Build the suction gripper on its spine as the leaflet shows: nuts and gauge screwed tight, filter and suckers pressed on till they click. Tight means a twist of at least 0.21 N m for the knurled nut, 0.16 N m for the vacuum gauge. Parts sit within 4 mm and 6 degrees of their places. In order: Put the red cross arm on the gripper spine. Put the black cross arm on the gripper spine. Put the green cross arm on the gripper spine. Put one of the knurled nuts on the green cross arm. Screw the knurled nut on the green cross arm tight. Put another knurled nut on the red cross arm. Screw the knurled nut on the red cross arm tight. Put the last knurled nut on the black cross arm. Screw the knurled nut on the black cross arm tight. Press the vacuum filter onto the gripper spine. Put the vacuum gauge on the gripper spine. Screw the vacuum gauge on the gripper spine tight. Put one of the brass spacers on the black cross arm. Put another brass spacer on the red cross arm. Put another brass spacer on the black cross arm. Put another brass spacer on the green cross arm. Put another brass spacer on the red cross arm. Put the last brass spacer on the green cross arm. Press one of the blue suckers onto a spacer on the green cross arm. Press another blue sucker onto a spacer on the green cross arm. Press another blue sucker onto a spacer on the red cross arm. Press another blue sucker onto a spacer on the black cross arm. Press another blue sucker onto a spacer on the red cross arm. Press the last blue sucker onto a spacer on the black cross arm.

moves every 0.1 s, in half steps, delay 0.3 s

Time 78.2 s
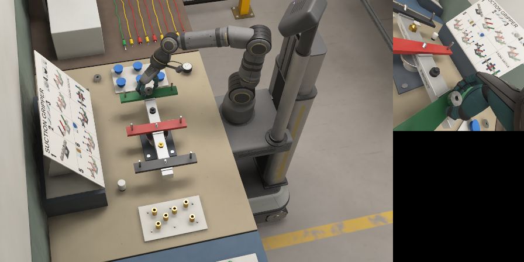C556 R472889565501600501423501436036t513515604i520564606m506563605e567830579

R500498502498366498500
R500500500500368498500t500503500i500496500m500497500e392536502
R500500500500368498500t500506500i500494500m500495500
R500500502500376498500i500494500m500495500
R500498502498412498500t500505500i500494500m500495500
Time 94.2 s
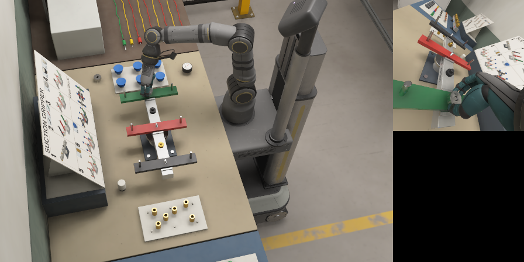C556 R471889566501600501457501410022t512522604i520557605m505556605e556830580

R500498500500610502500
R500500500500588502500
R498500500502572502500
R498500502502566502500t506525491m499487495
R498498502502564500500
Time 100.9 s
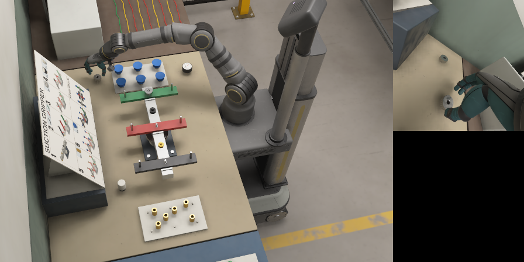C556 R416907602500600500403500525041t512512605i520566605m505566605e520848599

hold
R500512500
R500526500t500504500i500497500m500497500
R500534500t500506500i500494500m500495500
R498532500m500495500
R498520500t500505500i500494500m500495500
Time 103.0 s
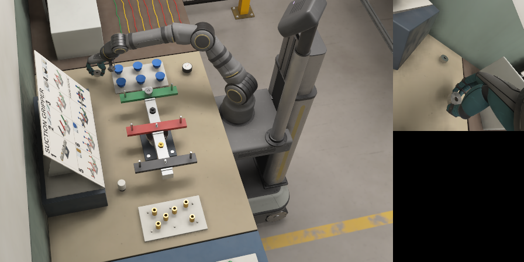C556 R418903601499600500403500526024t513521604i520556605m505557605e523845597

R601440434500496498500
R601448432500490498500
R595454434500470498500
R587462434500448498500
R577464435500432498500
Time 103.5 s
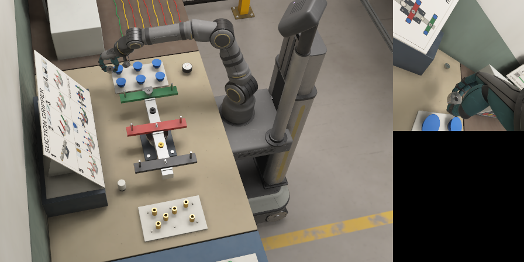C556 R435888590499600500403499525023t513521604i521556605m506557605e539835589

R569464433498424500500
R563464429498422500500
R561464425498422500500
R559466423498422500500
R555468419498424500500
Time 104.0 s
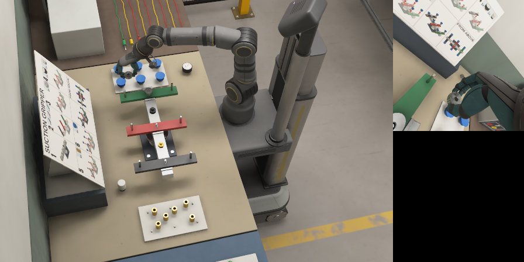C556 R453879576500600500401500489023t513521604i521556605m506557605e557830574

R551470417498424500500
R546472413500424498500
R544472411500422498500
R540476411500422498500
R540480409498422498500
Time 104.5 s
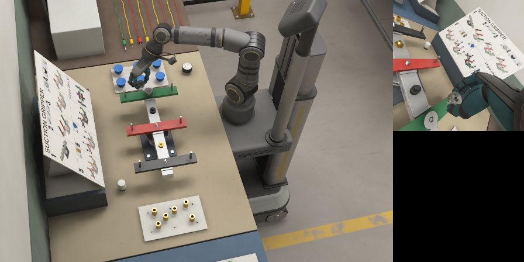C556 R466872559499600500422499437023t513521604i521556605m506557605e563830571

R540486409498424500500
R538496411498426500500
R537512419498428500500
R525538444498432498500
R513560468500436498500
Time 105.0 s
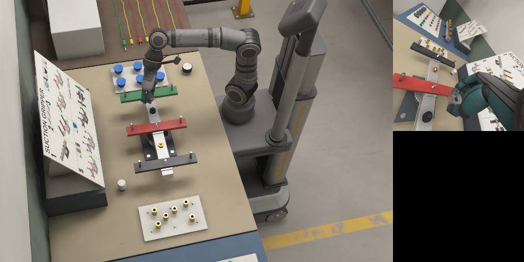C556 R475867539500600500469500405023t513521604i521556605m506557605e558830575

R504568488500450498500e444512525
R500562496500464500500e458510523
R500542500498480500500
R500524502
R500512500
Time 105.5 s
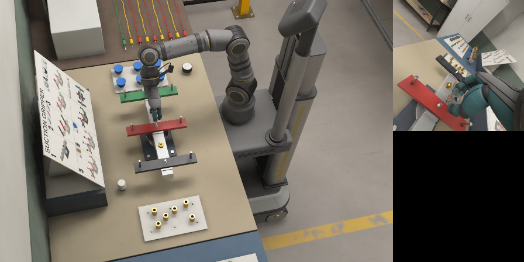C556 R481876527501600500518500402023t513521604i521556605m506557605e546832579

R498508502
hold
hold
hold
hold
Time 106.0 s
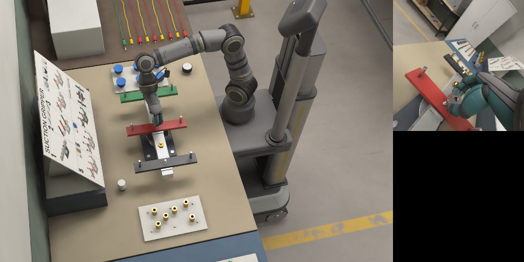C556 R481882527501600499526499404023t513521604i521556605m506557605e543832581

R500502500
R500506500502500500500
R500510500502500498500
R500512500
R500512500
R500510500
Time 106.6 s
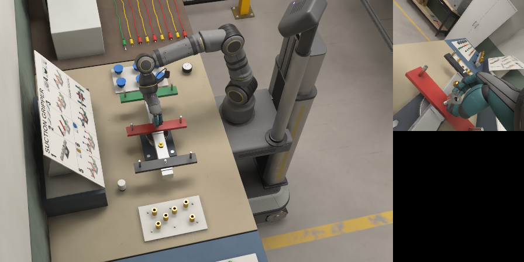C556 R481883527501600500526499404023t513521604i521556605m506557605e543832581

R500510502
R500512502
R500512502
R498512500
R498510500
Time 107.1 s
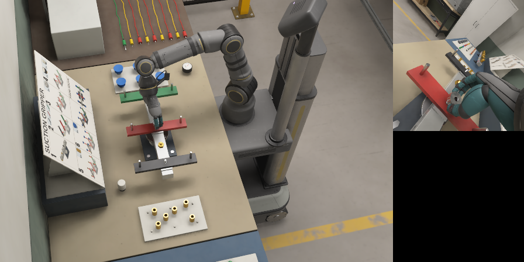C556 R481886527501600500526500404023t513521604i521556605m506557605e542833581

R498508500
hold
hold
hold
Rt501514496i498492498m499494498e504500492
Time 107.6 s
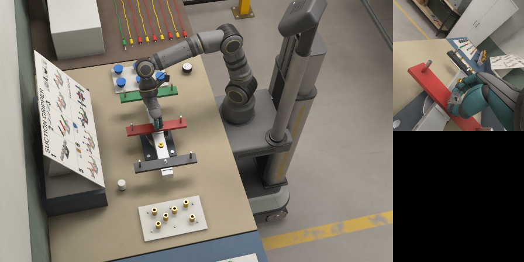C556 R481888527501600500526500404023t513521604i521556605m506557605e542833581

Rt501514497
Rt501513497i498493498m500495499e508498480
R498502500
Re508498480
hold
R498502500500518500500t501512497
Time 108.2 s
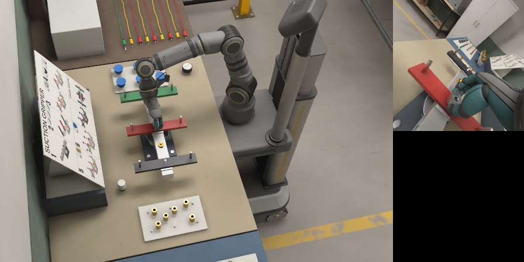C556 R481888527501600500526500404023t513521604i520556605m505557605e543833580

R498502500500556500500
R498502500500592500500
R498502502500612500500
R498502502500620500500e606494494
R498502502500620500500
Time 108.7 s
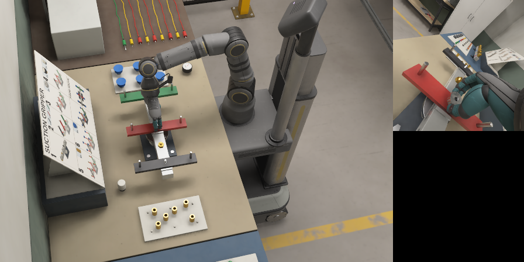C556 R481888527501600500509500400023t513520604i520556605m506557605e547832577

R498502502500620500500
R498502502500620500500
R498502502500620500500e569518447
R498502502500620500500
R498502502500604502500
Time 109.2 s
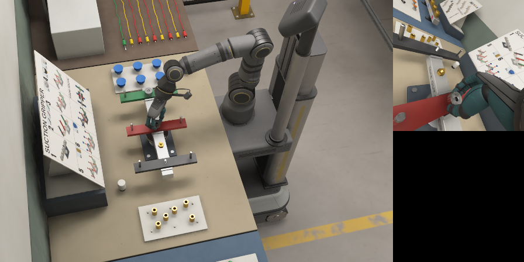C556 R481888527501600499429500430023t512521604i520556605m506557605e568830575

R498502502502570502500
R498502502502530500500t501507499i500496499m500497499
R498500502502500500500t500501500i500499500m500499500
R500498502502468500500t500499500i500501500m500501500
R500498502502428500500t500499500i499502500m500502500
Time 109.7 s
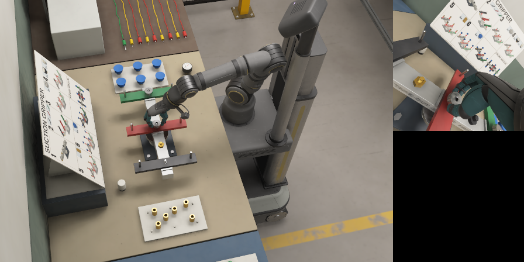C556 R481888527499600498400499495023t512521604i520556605m506557605e579835562

R500498502502396500500t500498500i500502500m500503500
R498500502502378500500t500497500i500502500m500502500
R498502502500372500500t500496500i500506500m500505500
R496502502500370500500m500504500
R496500500498370500500i500503500
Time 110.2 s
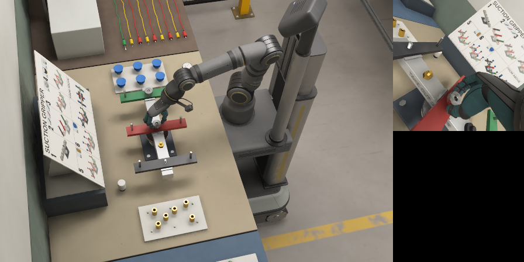C556 R481888527500600500411500455029t512518604i520559606m506560606e576832570

R496498500498370500500
R498498500498370500500
R498500502498370500500m500499500
R498500502498370500500
R498500502500370500500
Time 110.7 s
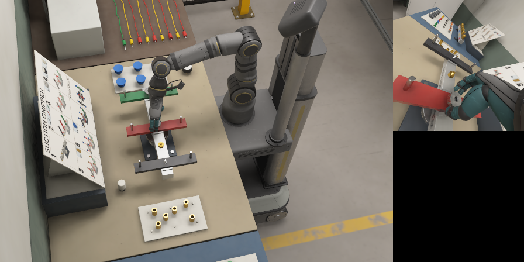C556 R481888527500600501486501401037t512515604i520564606m506564606e558830576

R498500502500370500500t500505500i500494500m500494500
R498500502500370498500
R498500502500390498500t500505500i500494500m500494500
R498498502500432498500t500504500i500494500m500494500
Rt500499500i500498500m500498500
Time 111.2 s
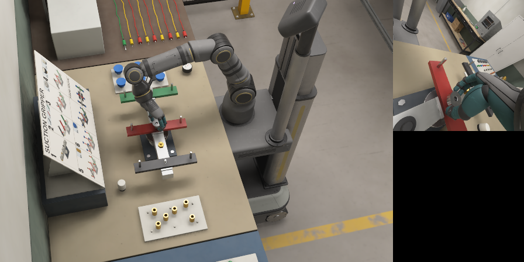C556 R481888527499600500574501433031t512517604i520561606m506561606e534836573

R500498502t500504499i499497499m500497499
Rt501509498i499495498m500496497
Rt501512497i499493498m500494497
R500498502500520500500
R500498502500560500500t501512497m500494498
R500498502500600500500
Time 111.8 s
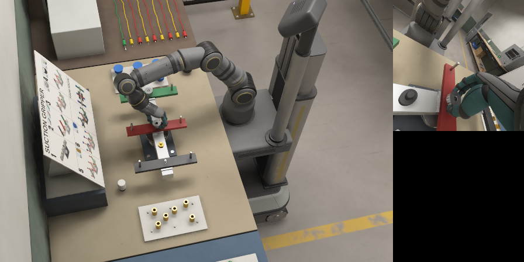C556 R481888527500600500594500466024t513520604i520557605m506556605e524842569

R500498502500622500500
R500498502500630500500
R500498502500632500500
R500498502500634500500
R500498502500634500500
